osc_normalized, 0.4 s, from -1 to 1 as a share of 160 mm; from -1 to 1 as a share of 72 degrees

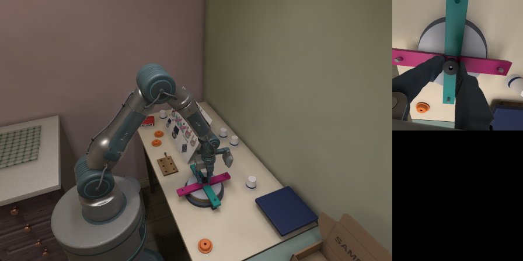R 484 138 85, 0 0 -100, 100 8 0, 28. Base. Camera 296 -671 1022, 13 78 -61, 99 -16 0

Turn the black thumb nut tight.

[-0.031, -0.062, -0.001, 0.000, 0.001, -0.624, 0.99, 0.000, 0.000, 0.000]
